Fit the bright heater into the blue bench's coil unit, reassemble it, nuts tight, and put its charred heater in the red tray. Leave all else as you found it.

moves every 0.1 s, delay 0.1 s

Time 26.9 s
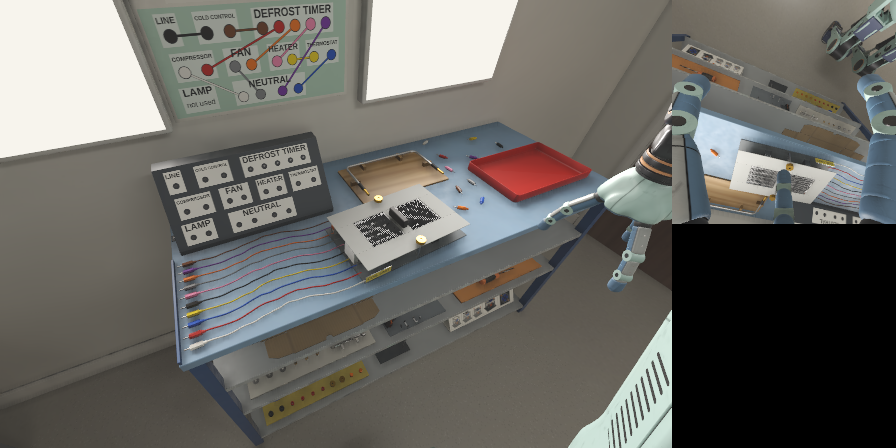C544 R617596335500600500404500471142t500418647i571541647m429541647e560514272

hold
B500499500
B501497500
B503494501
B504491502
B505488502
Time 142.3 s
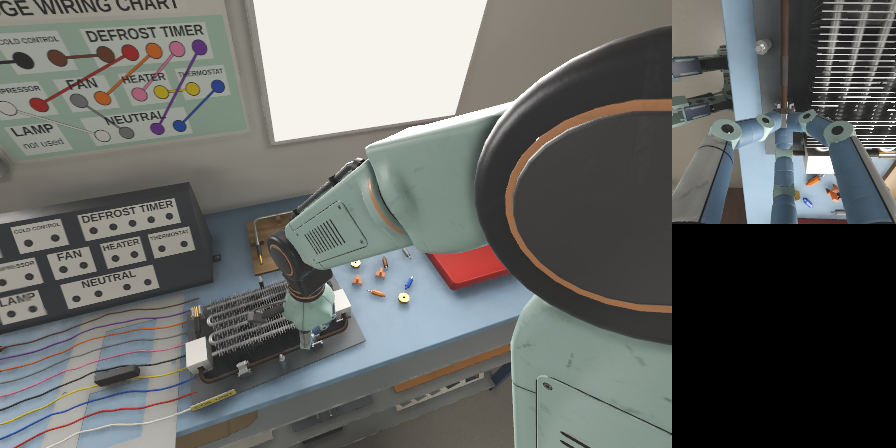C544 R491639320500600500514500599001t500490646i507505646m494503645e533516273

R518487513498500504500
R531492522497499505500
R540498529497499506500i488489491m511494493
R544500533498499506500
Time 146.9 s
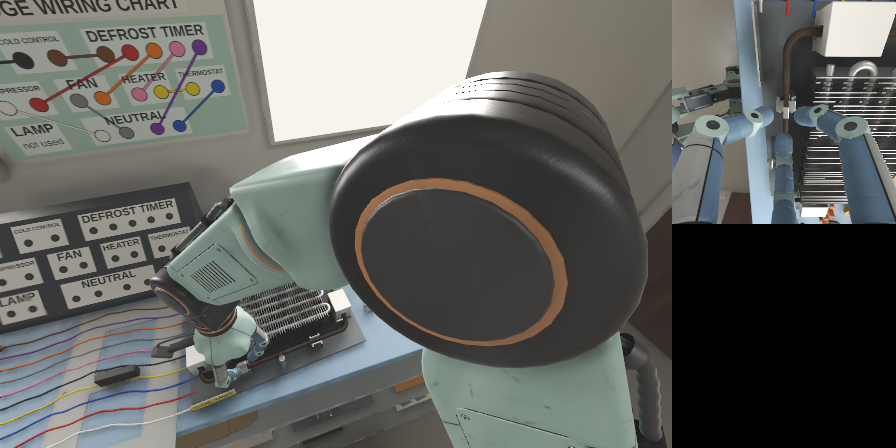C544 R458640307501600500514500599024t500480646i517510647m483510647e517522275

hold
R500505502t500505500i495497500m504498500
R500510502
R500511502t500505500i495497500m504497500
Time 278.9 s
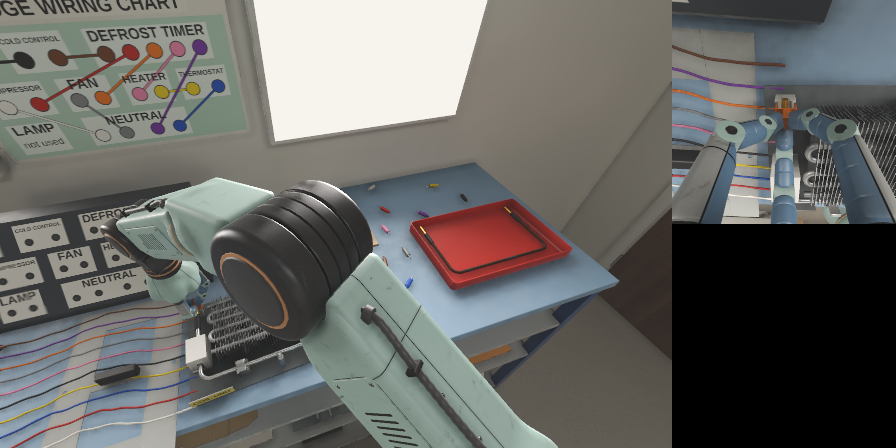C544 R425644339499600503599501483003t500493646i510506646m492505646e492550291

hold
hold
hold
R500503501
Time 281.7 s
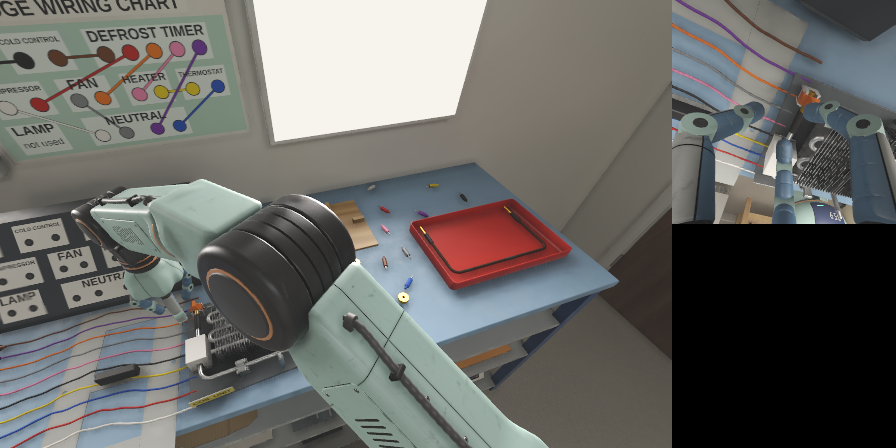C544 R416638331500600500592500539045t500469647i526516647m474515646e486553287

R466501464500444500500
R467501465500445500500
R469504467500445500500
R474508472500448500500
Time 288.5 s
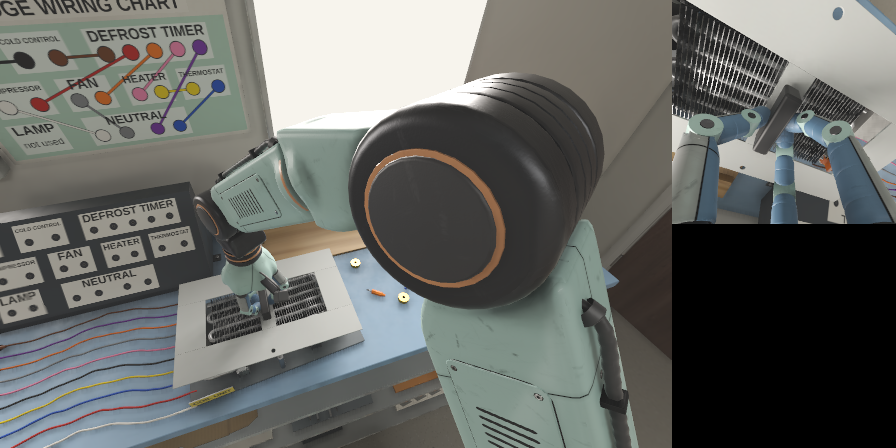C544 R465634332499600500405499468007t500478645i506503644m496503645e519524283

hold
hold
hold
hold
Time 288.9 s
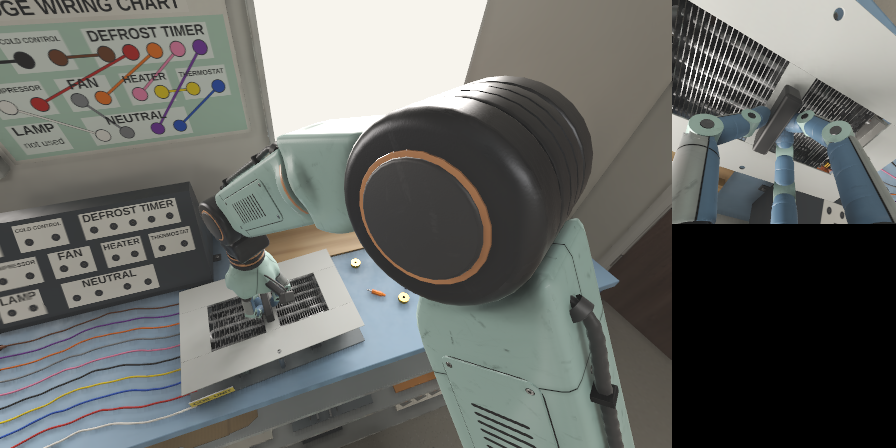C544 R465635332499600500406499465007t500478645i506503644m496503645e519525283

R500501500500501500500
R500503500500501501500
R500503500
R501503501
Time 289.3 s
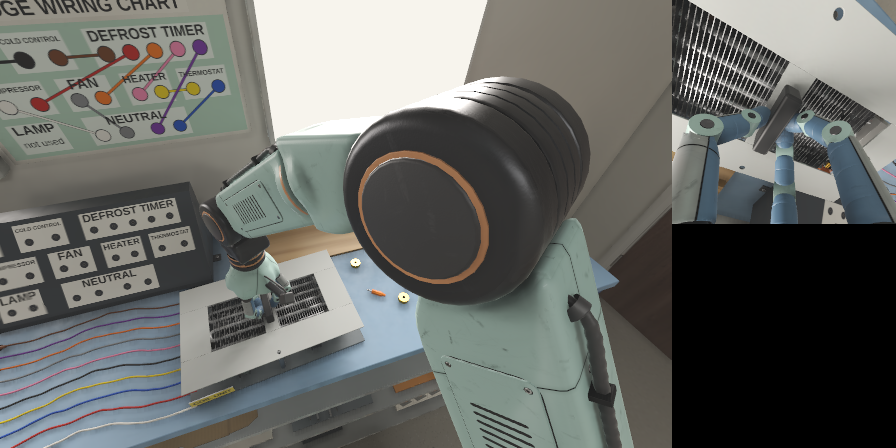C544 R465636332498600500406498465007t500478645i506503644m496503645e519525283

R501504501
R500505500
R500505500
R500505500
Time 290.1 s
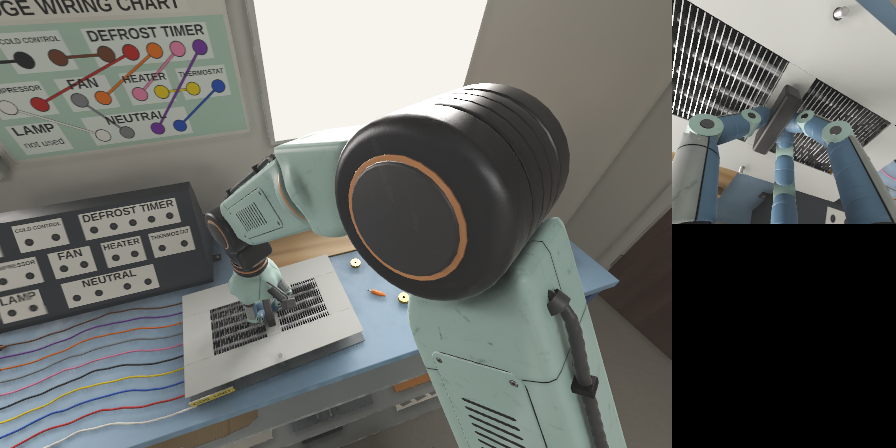C544 R465640332498600500406498465007t500478645i506503644m496503645e518526285

R500499500
hold
hold
hold
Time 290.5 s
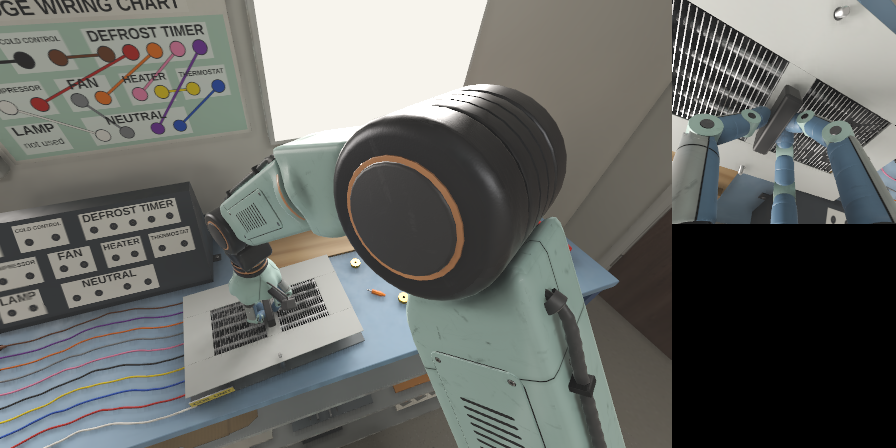C544 R465640332498600500406498465007t500478645i506503644m496503645e518526285

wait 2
Rt500522489i475486479m525485477
Rt500505498i493496496m507496496
Rt500498500i501501500m499501500
R500500500t500497500i503501500m497501500
Rt500494500i507504500m493504500
R501497500t500487501i515509501m482510500
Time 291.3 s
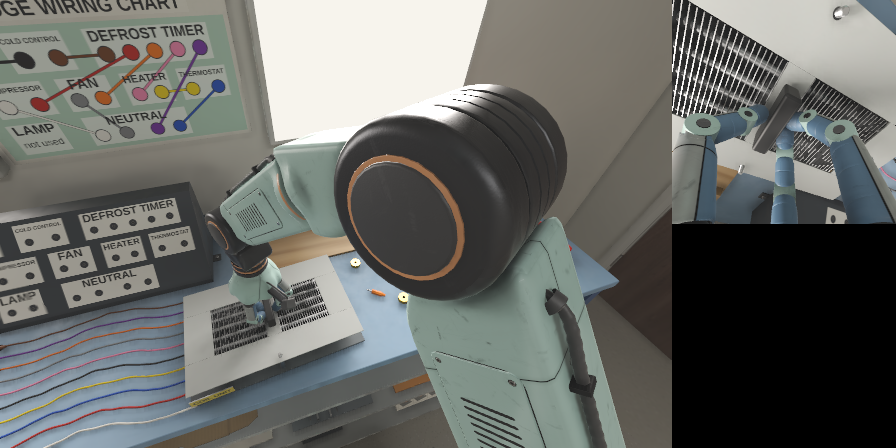C544 R465640332498600500406498465015t500473645i509505645m493505646e518526285

R502485500t500489501i515508502m482510501
R505475501t500497501i511506502m487507501
R521477504500499500500t500505500
R538487508500498499500t500507500i503502500
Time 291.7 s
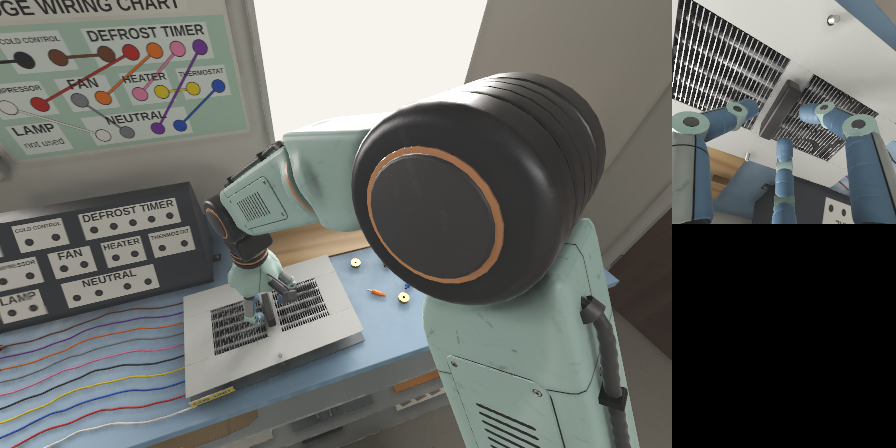C544 R469632333498600500406498465043t500466646i523513647m476515647e523523282

R548495510500498499500t500505500m499500500
R550499511500498499500
R551500511
R551500511500499499500
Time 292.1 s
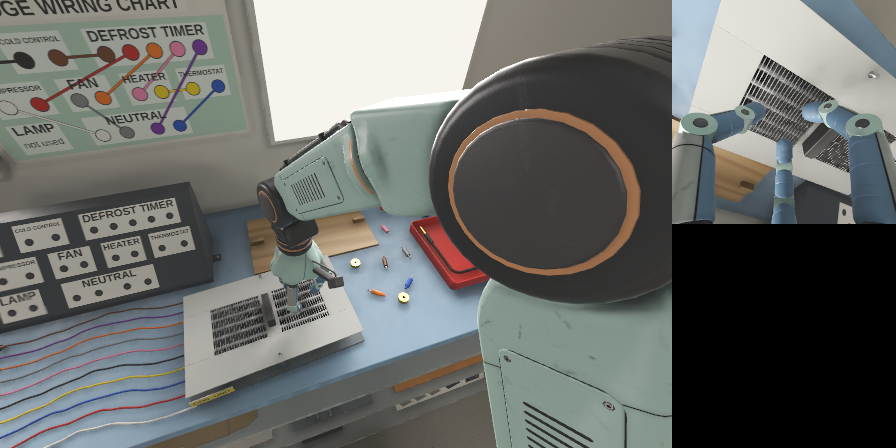C544 R491631337499600500407499462042t500471646i525514647m475515647e532518279

R552500511500498499500
R551500511
R551500511500498499500
R551500511
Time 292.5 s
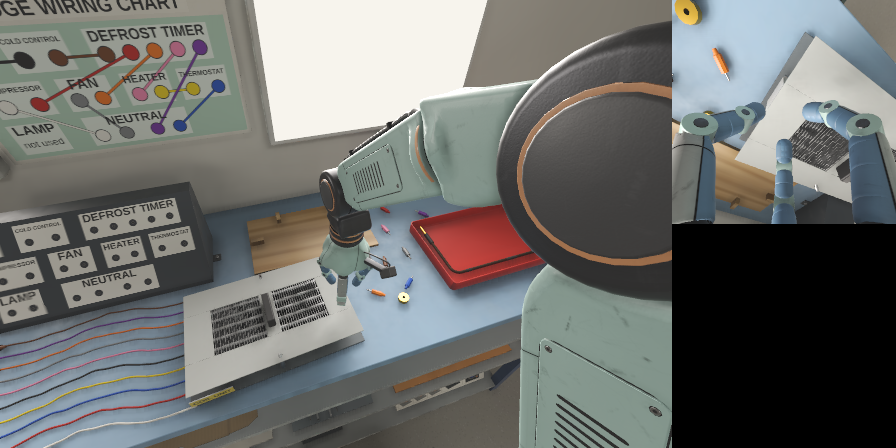C544 R513631341499600499408499460042t500471646i525515647m475515647e539516277

R551500511501498499500
R551501511
R551504511500498499500
R546510511
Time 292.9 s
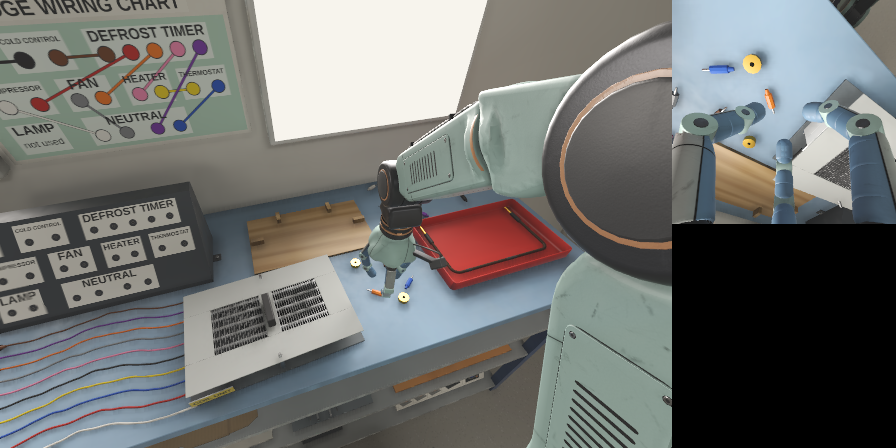C544 R535632345499600500409499457042t500471646i525515647m475515647e544516277

R532524508500498499500
R516536504
R505536501501499498500
R501528500501499499500
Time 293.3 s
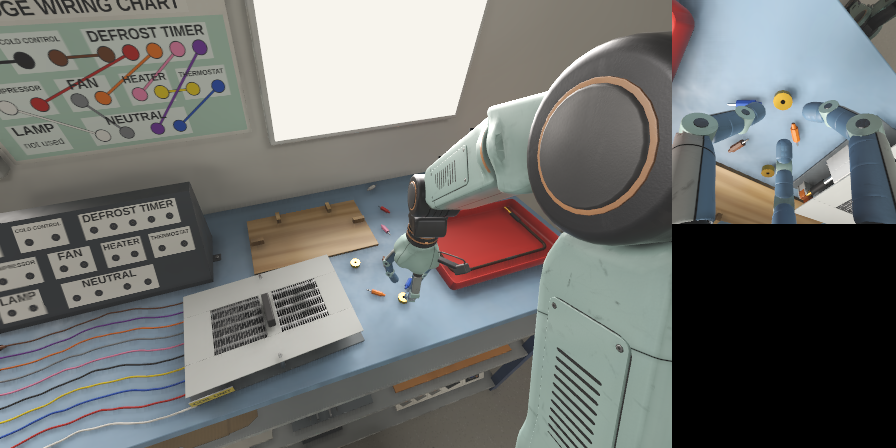C544 R544644347500600499410499456042t500471646i525515647m475515647e545520286

R500515500
hold
hold
hold
R499506500t500504500i496497500m505497500
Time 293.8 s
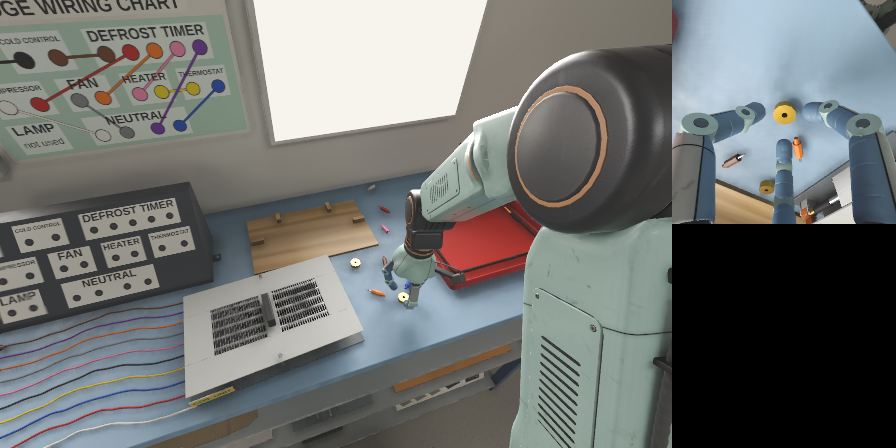C544 R544648347500600500411500455042t500471646i525515647m475515647e545521289

R499512500
R499513500t500505500i496498500
R500511500t500504500i496498500m505497500
R500507499t500504500i496498500m505497500
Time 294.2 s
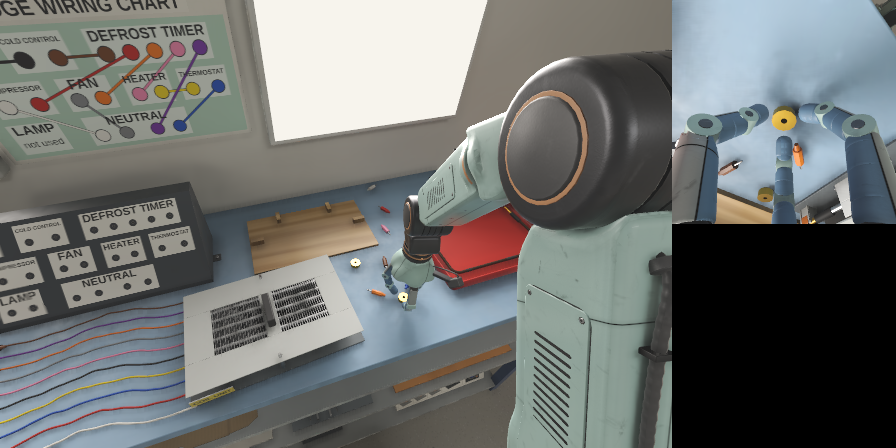C544 R544653347500600500411500455032t500476646i521512647m480512647e545523292

R500504500t500504500i496498500m505497500
Rt500504500i496497500m505497500
Rt500504500i496497500m505497500
Rt500501500i498499499m502499499
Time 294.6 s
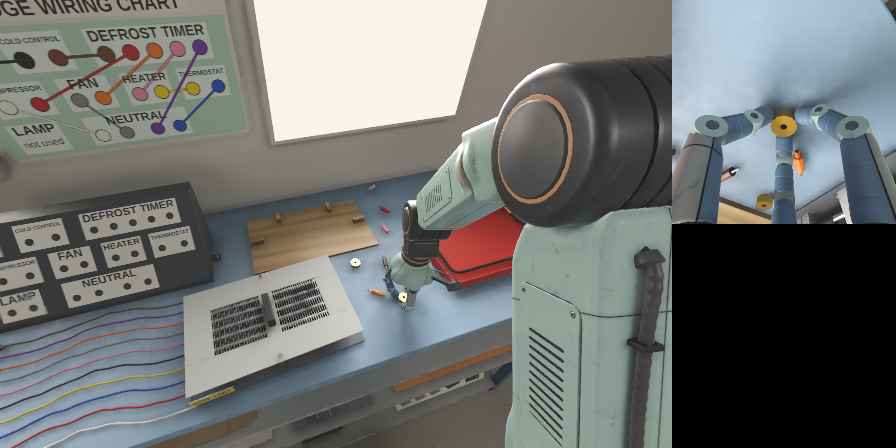C544 R544654348500600500411500455023t500480647i518510647m485509647e545524293

Rt500504498i494497497m506496496
Rt500508496i489495494m511493493
Rt500510495i487493493m513492493
Ri488494494m512493494
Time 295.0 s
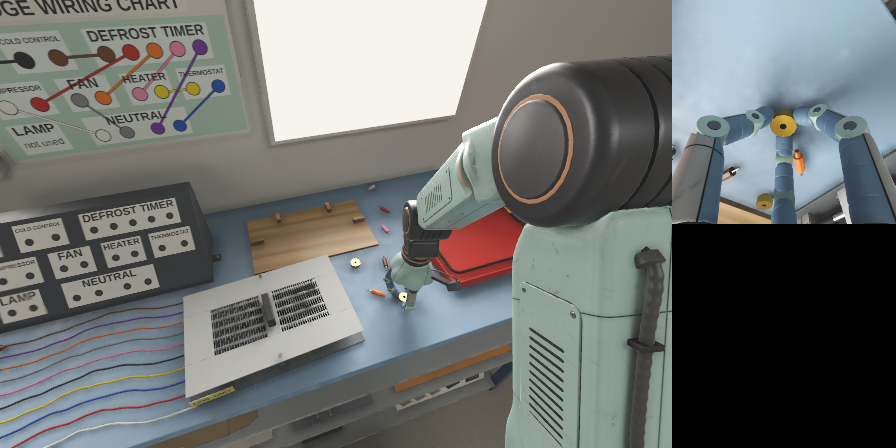C544 R544654347500600500411500455020t500481646i516509646m486508646e545524293

R500497500
R500492500500499499500
R500480500500494499500
R499469499500486500500
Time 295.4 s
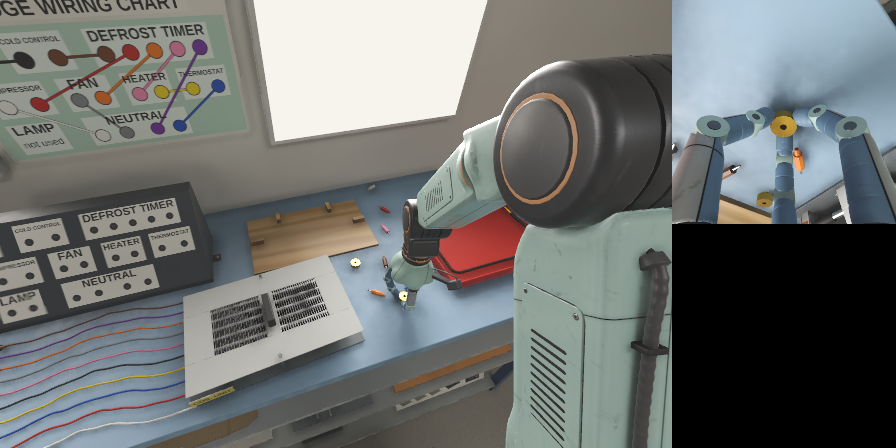C544 R544652347501600500411501453020t500481646i516509646m486509646e545522290

R493459496500475500500
R485458491500467500500
R471470483500464500500
R459486477499465500500
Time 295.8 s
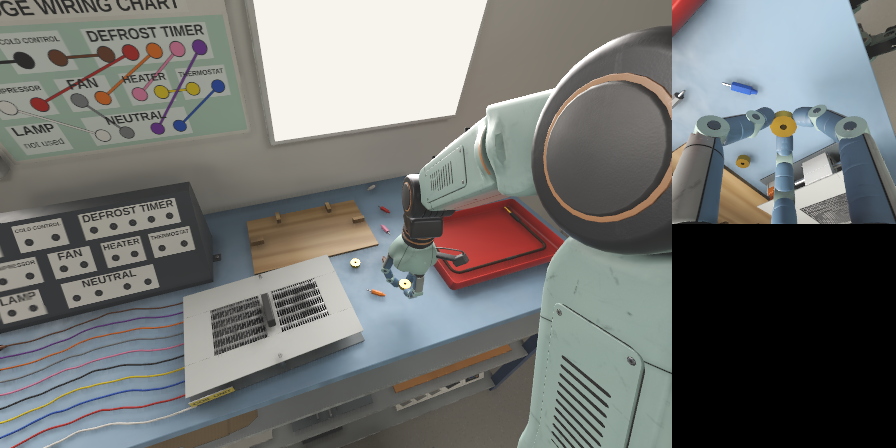C544 R539635345500600501436501423020t500481646i516509646m486509646e544515277

R454495474499467500500
R453499473500468500500
R453500472500469501500
R453500472499469501500
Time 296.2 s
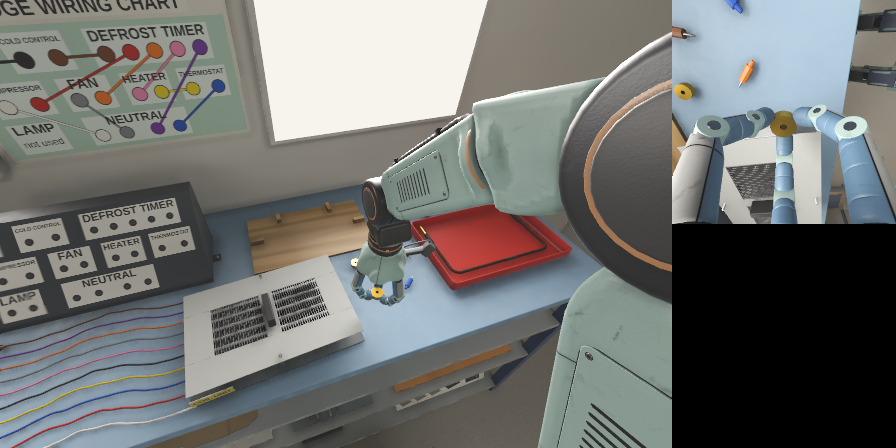C544 R519633334501600501481501402020t500481646i516509646m486509646e541513271

R452500472499469500500m511492493
R452499472499468500500
R452499472499468501500
R452500472499469501500
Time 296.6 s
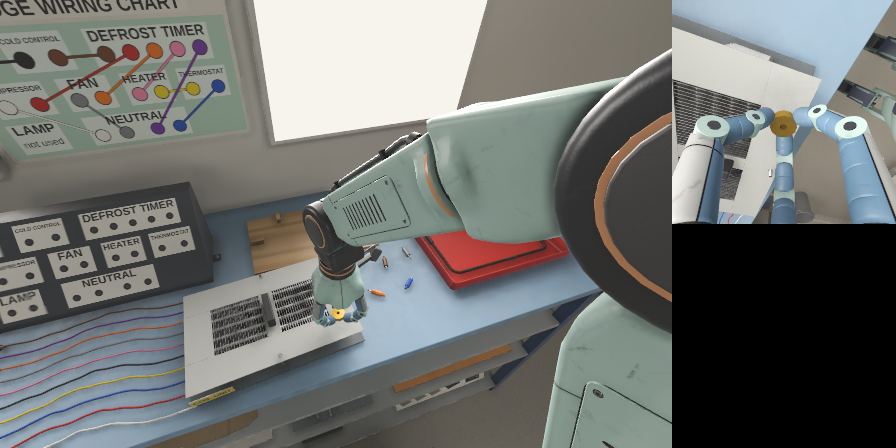C544 R499632322501600500528500404020t500481646i516509646m486508646e537513269

R455500474500471501500
R459500476500473501500
R468500481499480501500
R477501487499487501500
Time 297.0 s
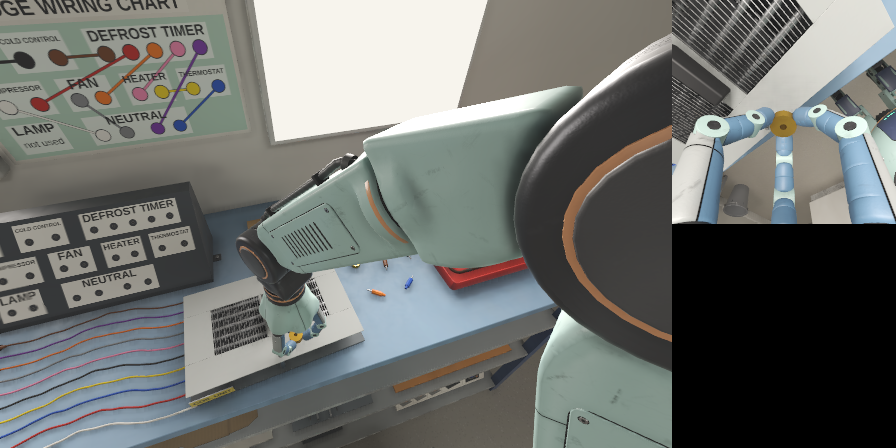C544 R480632312501600501565500424020t500481646i516509646m486508646e532515269

R488500494
hold
hold
hold
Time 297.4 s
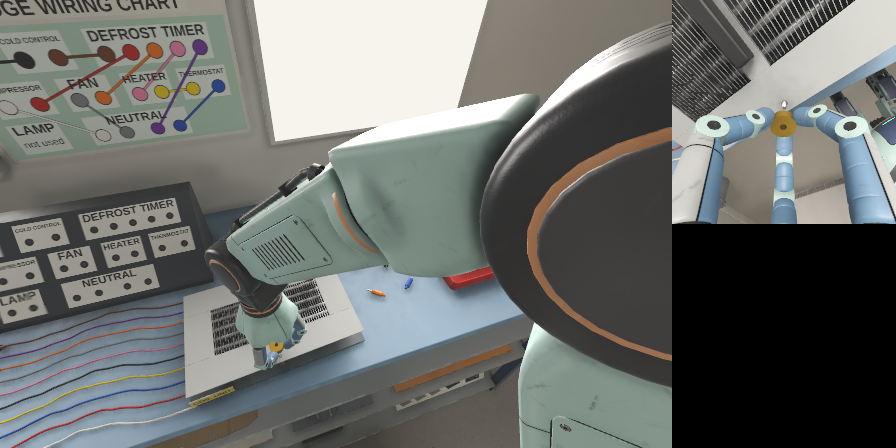C544 R476632310500600500571500429020t500481646i516509646m486508646e531515270

hold
R500501500
R501503500m510492494
R501504501
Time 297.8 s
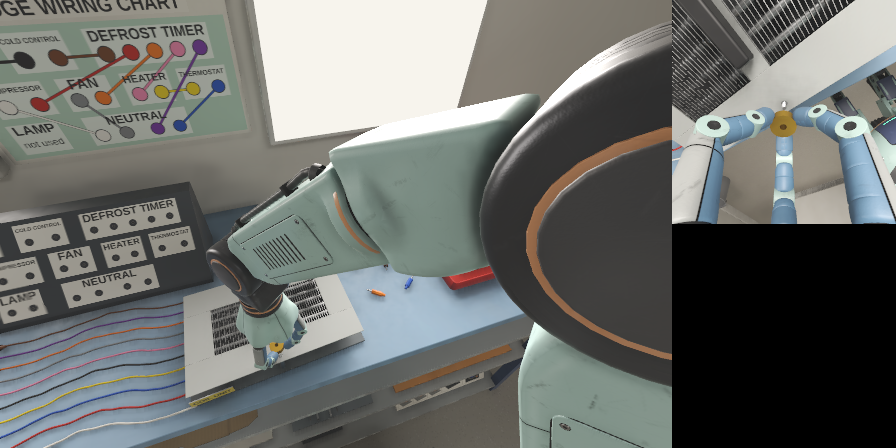C544 R476633310500600500570500429020t500481646i516509646m486508646e530515270

R501505501
R500506500
R500506500
R500505500
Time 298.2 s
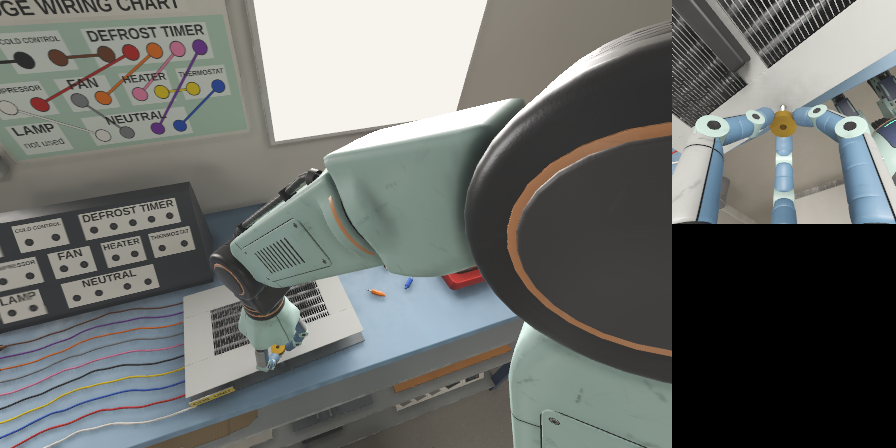C544 R476635310500600500570500429020t500481646i516509646m486508646e529516271

R500505500
R500505500
R500505501
R500505500
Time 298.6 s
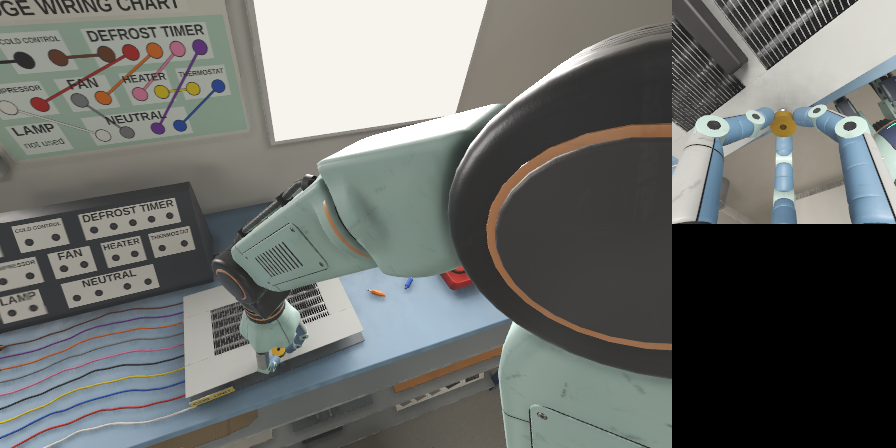C544 R476638310500600500570500429020t500481646i516509646m486508646e528516272

R500505500
R500505500
R500505500
R500505500
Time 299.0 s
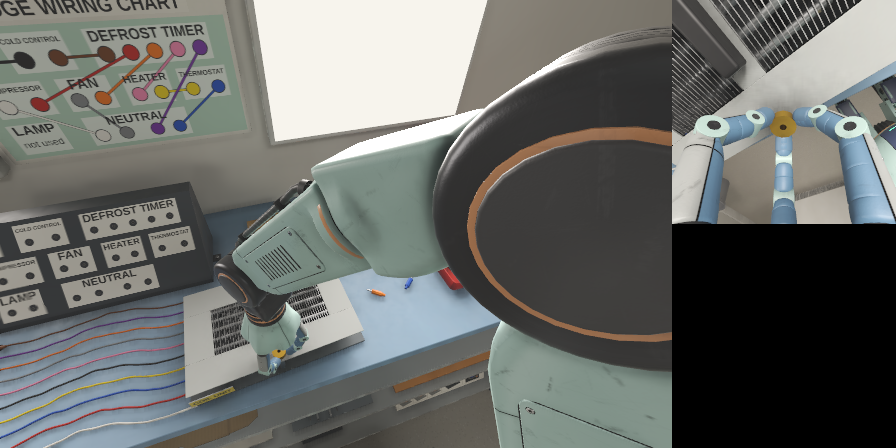C544 R476640310500600500570500429020t500481646i516509646m486508646e527517273

R500504500i490493494
R500500500
hold
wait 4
R500500501500505500500t500511495i488492494m513492493
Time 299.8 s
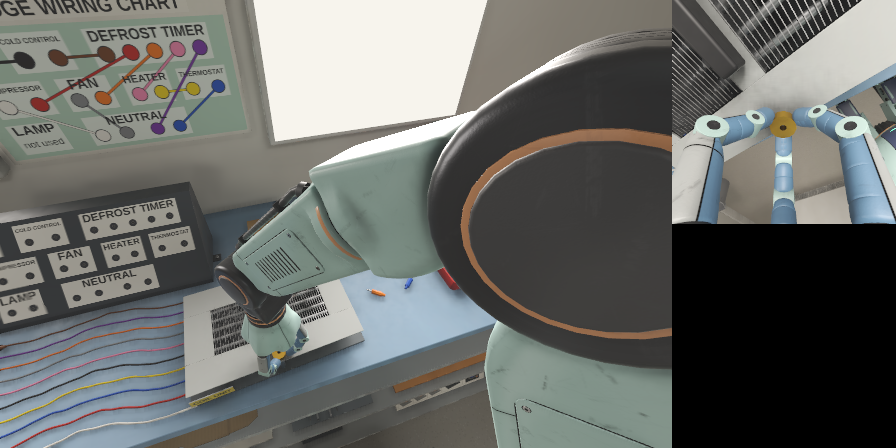C544 R476640310500600500570500429020t500481646i516509646m485508646e527517273

R500500501500512500500t500512495i486491493m515491492
R500500501500522500500t500513494i485491492m516490491
R500500501500531500500
R500500501500543500500m515489491
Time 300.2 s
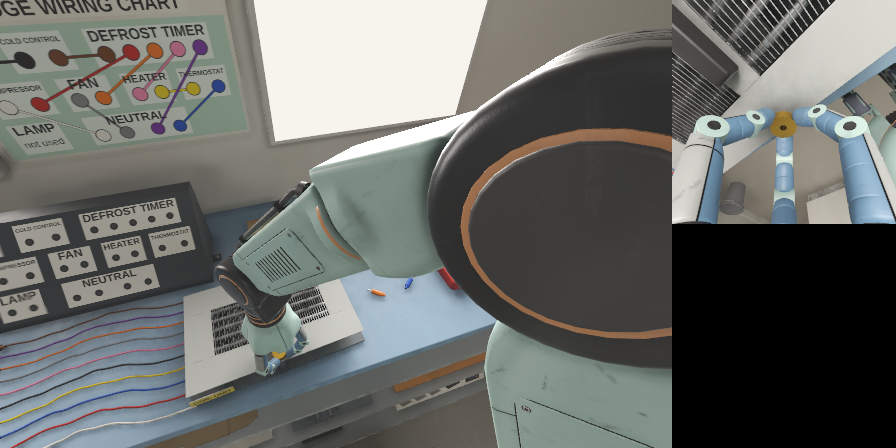C544 R476640310500600500552500414019t500482646i516509646m486509646e527517273

R500500501500552500500
R500500501500556500500
R500500501499558500500
R500500501499559500500
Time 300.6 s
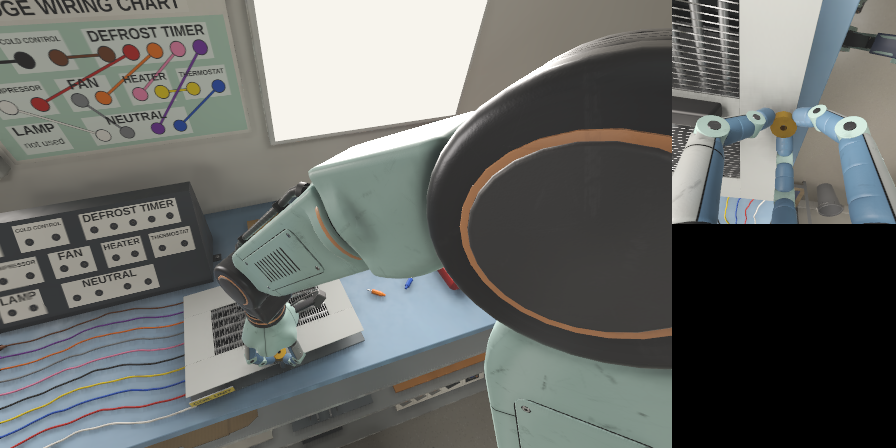C544 R476640310500600500478500402019t500482646i516509646m486509646e527517273

R501500501500558500500
R501500501500557500500
R501500501500558500500
R501500501500557500500
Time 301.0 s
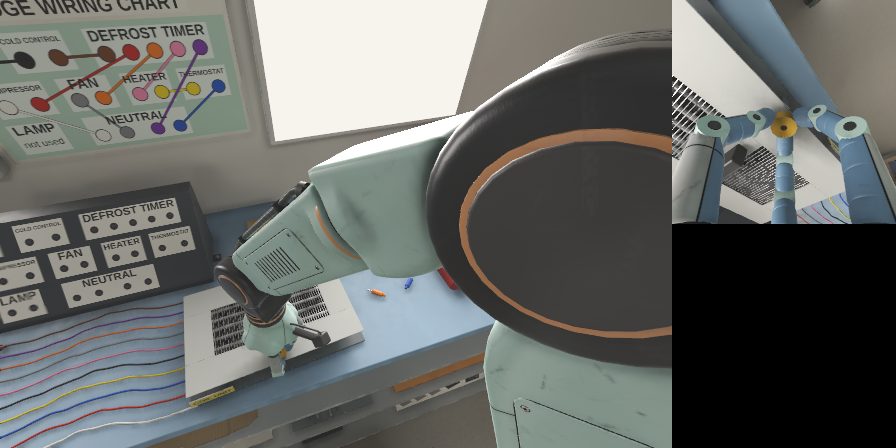C544 R476640310500600500412500453019t500482645i516509646m486509646e527517273

R501500501500558500500
R501500501499558500500
R501500500499558500500
R501500500500558500500
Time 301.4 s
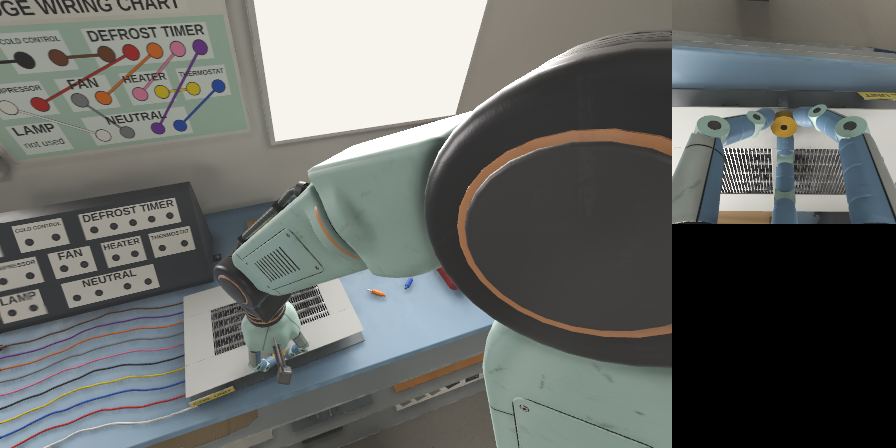C544 R476640310500600500407500536019t500482646i516509646m487509646e527517273

R501500500500558500500i484491491m513488491
R501500500500558500500
R501501500500557500500
R501500500500556500500
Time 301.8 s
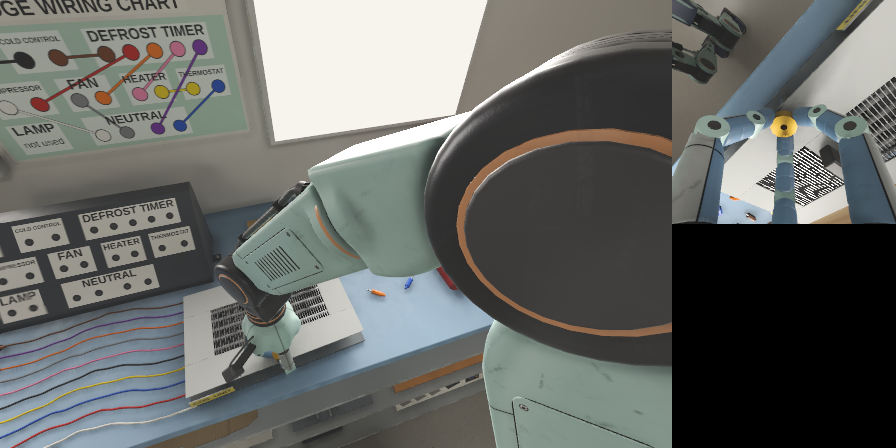C544 R476640310501600500466500594019t500482646i516509646m487509646e527517273

R501500500500557501500
R501501500500557501500
R500500500500558500500
R500500500499558500500m513488492
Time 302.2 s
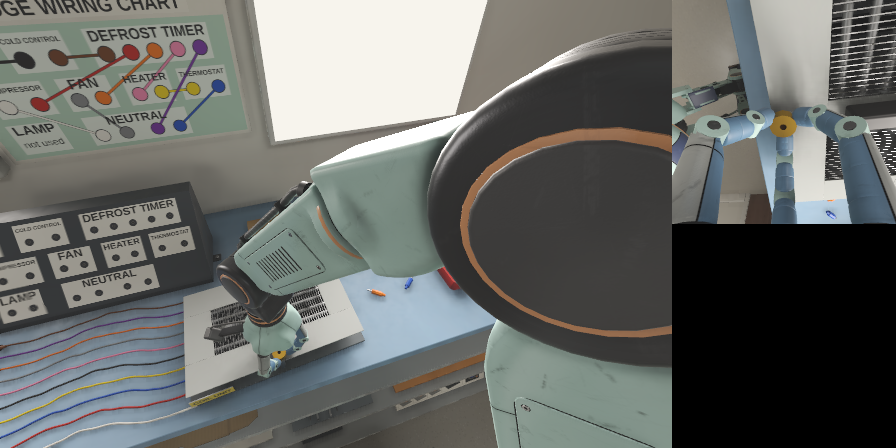C544 R476640310500600500548500588019t500481646i516509646m487508645e527517273

R500500500500558500500
R500500500500558500500
R500501500500557500500
R500501500500557500500
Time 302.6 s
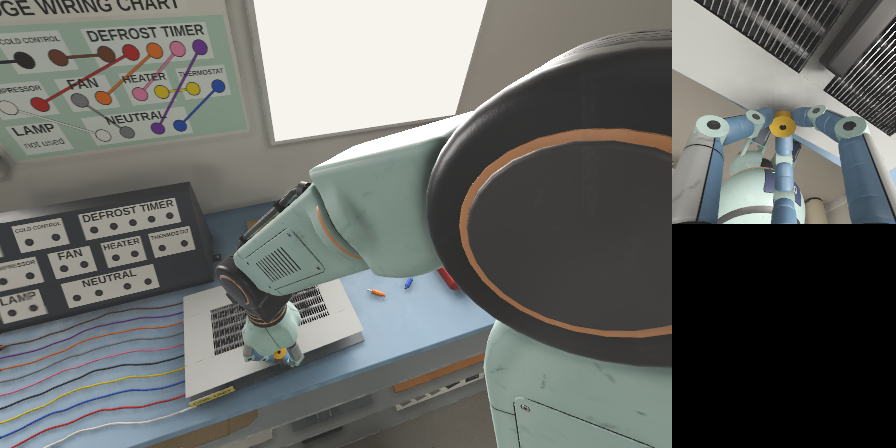C544 R476640310500600500598500520019t500481646i515509646m486508646e527517273

R500500500500553500500
R500500500500534500500
hold
hold
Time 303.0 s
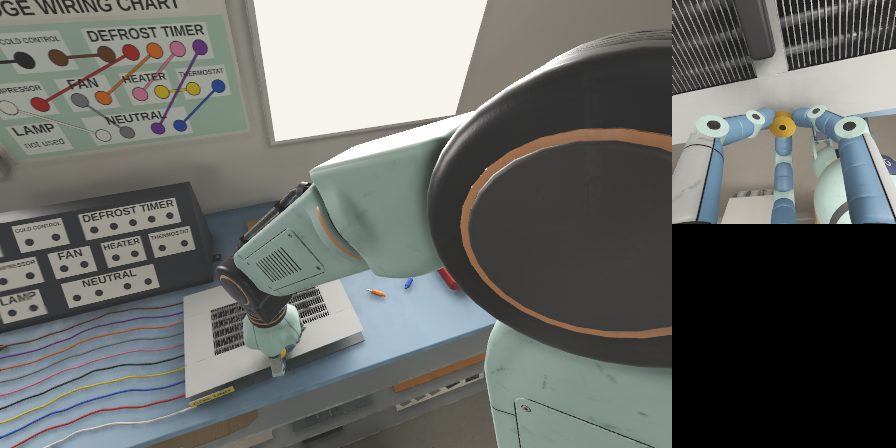C544 R476640310500600500591500460019t500481646i515509645m486508646e527517273

Ri486492493
Rt500510496i489494495m511491494
R500501501500497500500t500503498i496498498m504497498
R500501501500491500500t500499500i501500500m499500500
R500501500500473500500t500497500i503501500m497501500
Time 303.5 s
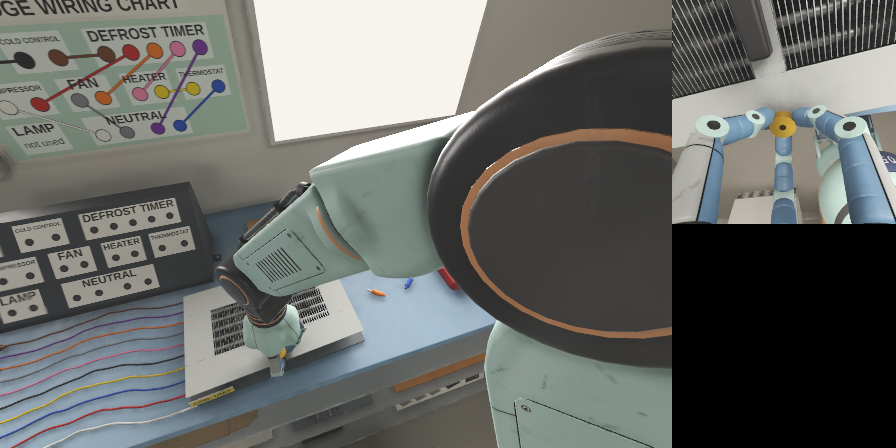C544 R476640310500600500593500463021t500480646i516509646m485508646e527517273

R500501500500455500500
R500500500500446500500
R500500500500444500500m500501500
R499500500501444500500t500501500
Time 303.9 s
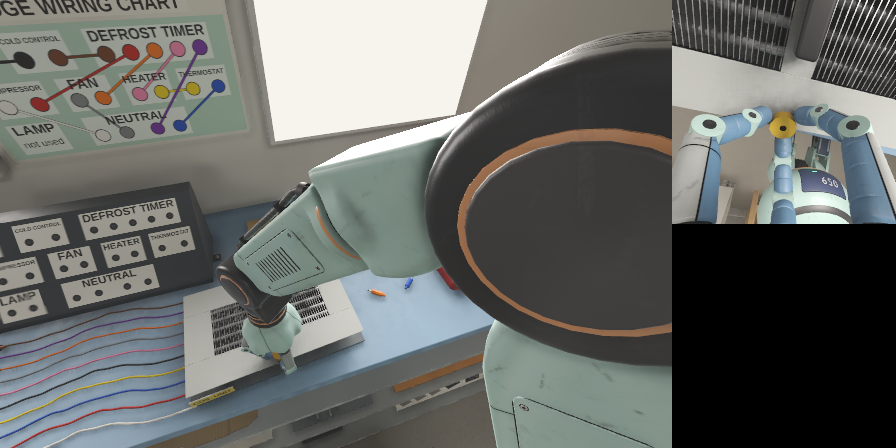C544 R476640310500600500596500528026t500478646i518510646m482509646e527517273

R499500500501444500500t500500501i501501500m498502500
R500500499500444500500
R500500500500444500500t500499500
R500500500500444500500
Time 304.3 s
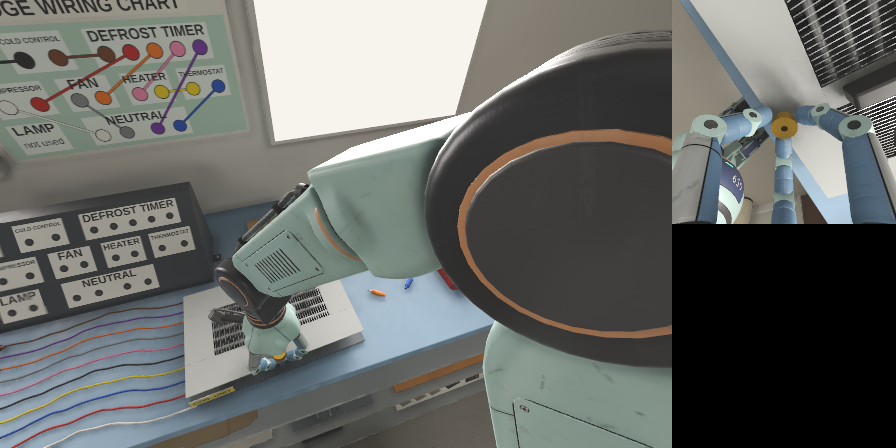C544 R476641310500600500544500590028t500478647i519511646m481511646e527517273

R500500500500444500500i501501501m499501500
R500500500500444500500t500499500
R500500500500444500500
R500500500500443500500
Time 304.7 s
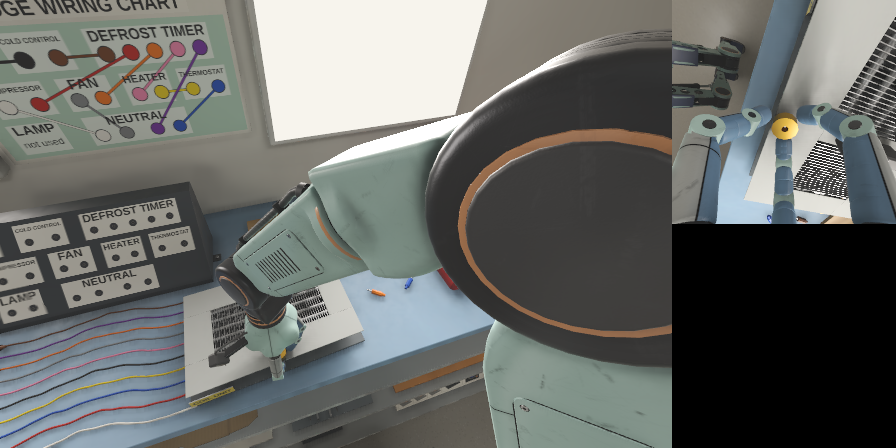C544 R476641310500600500463500593030t500477646i520512647m480511646e527517273

R500500500501443500500
R500500500501444500500
R500500500500444499500
R500500500500443499500
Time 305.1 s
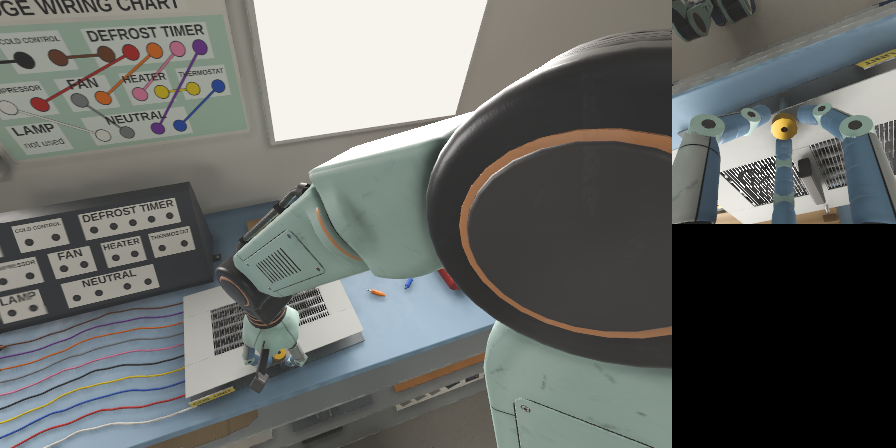C544 R476641310500600500406500534031t500477646i520512647m480512646e527517273

R500500500500444500500
R500500500500444500500
R500500500500444500500
R500500500500445500500
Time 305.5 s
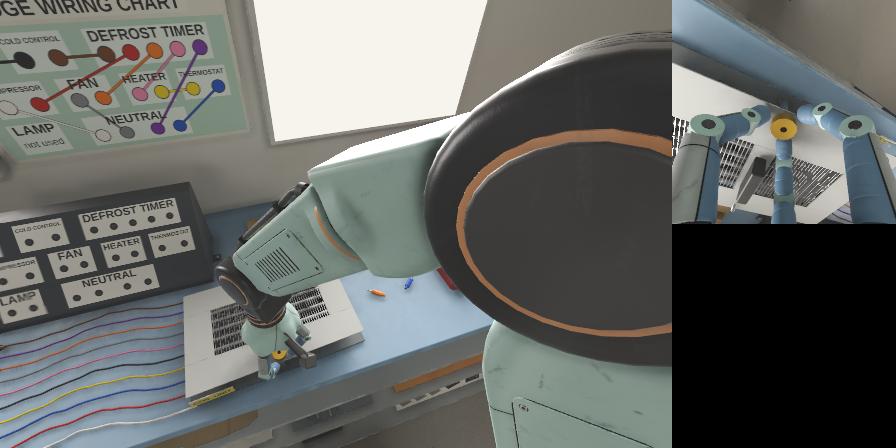C544 R476641310500600500412500452031t500477646i520512647m480512646e527517273

R500500500501444500500
R500500500501443500500
R500500500500444500500
R500500500500444500500
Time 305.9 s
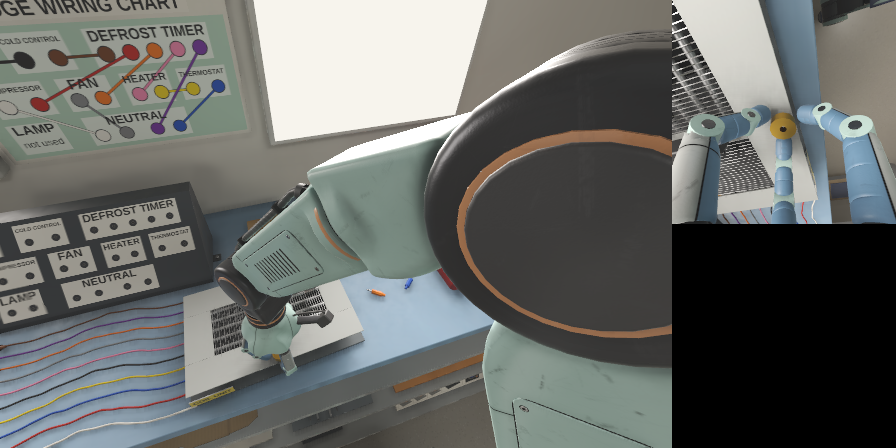C544 R476641310500600500477500403031t500477646i520512647m480512646e527517273

R500500500500445500500
R500500500500444500500
R500500500500447500500
R500500500500467500500
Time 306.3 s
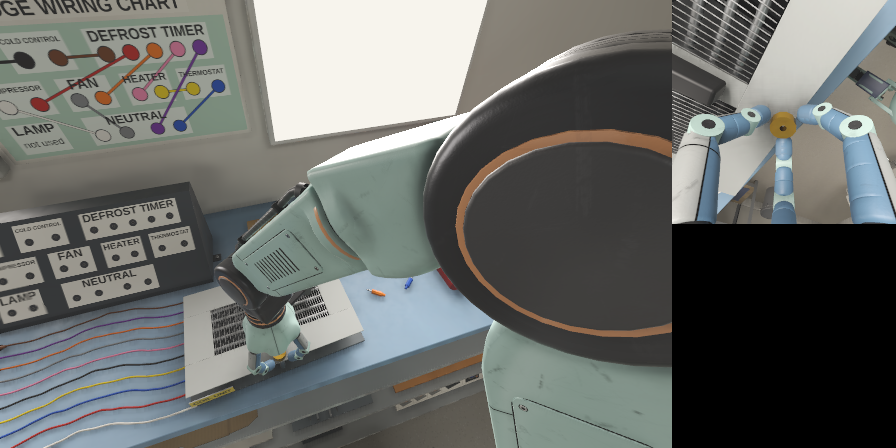C544 R476641310500600500556500417031t500477646i520512647m480512646e527517273

R500500500500488500500
hold
hold
R500500500500502500500t500504500i495497500m504498500
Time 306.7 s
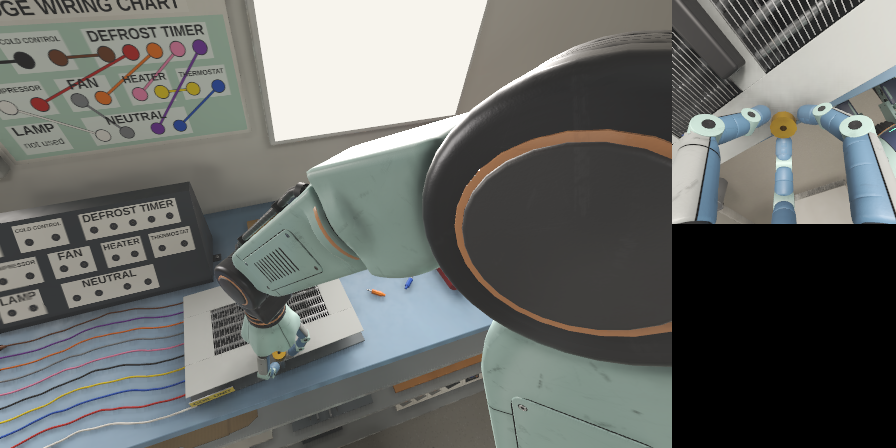C544 R476641310500600500571499430031t500477646i520512647m480512646e527517273

R500500500500503500500
R500500500500508500500t500504500i495497500m504498500
R500500500500517500500t500499500i495497499m504498500
R500500500500534500500t500499500i499499499m504497500
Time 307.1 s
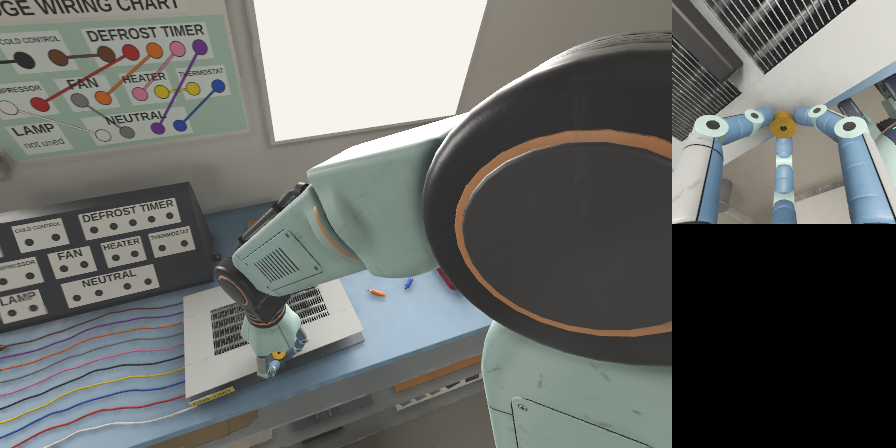C544 R476641310500600500564499423023t500480647i516509647m483510647e527517273

R500500500500550500500t500501500i498499499m501499500
R500500500500557500500t500507498i491496496m507496496
R500500500500559500500t500512495i484492492m513492492
R500500500500561500500t500514494i482490490m516489490
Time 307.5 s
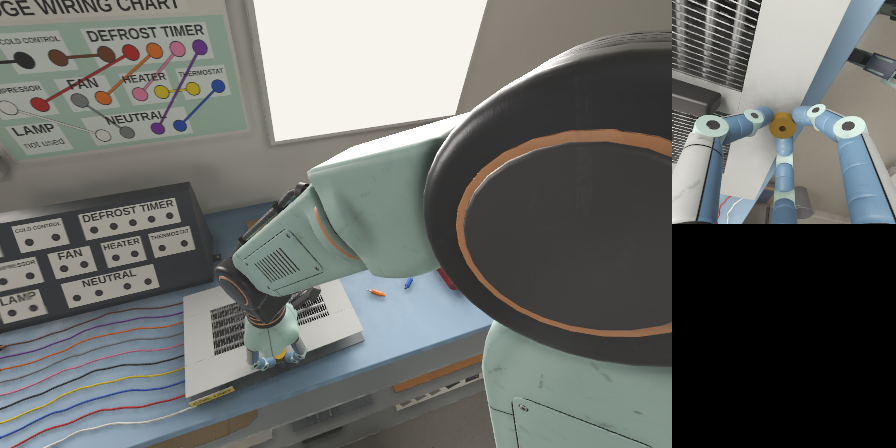C544 R476641310500600500496500400021t500480646i515508647m485510647e527517273

R500500501500560500500
R500500501500560500500
R500499500500560500500m515488490
R500499500500559500500
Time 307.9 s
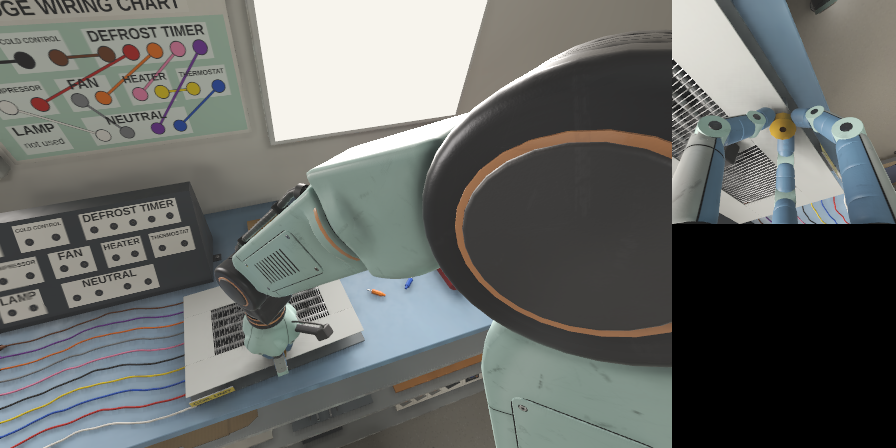C544 R476641310500600500420500440019t500482646i514508646m486511646e527517273

R501500500499560500500
R501500500499560500500
R501500500500560500500
R501500500500559500500
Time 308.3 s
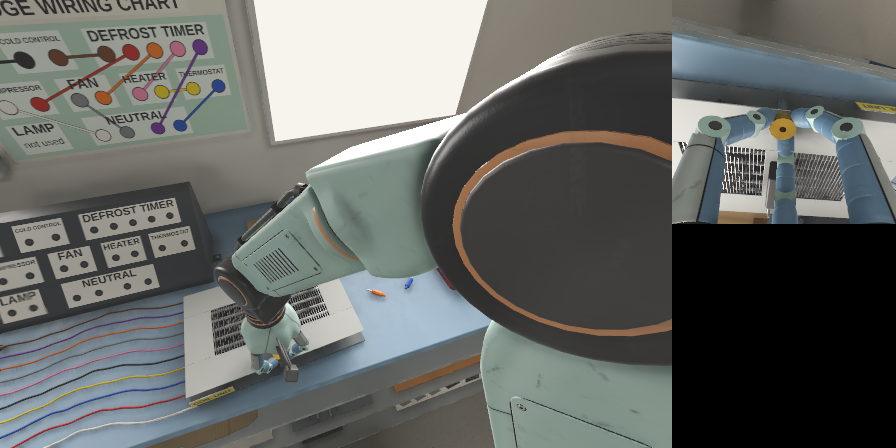C544 R476641310501600500403501525019t500482646i514508646m486510646e526517273

R501499500500560500500
R502500500500561500500
R502500499500559500500
R501499499500560500500m514488491
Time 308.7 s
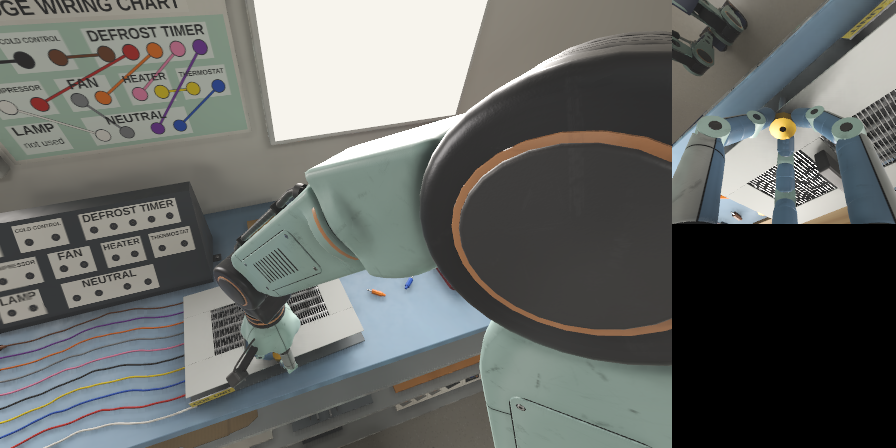C544 R476641310500600500458500591019t500482646i514508646m486510646e527517273

R501500499499560500500
R501500499500559501500
R501500498500559500500
R501500498500559500500
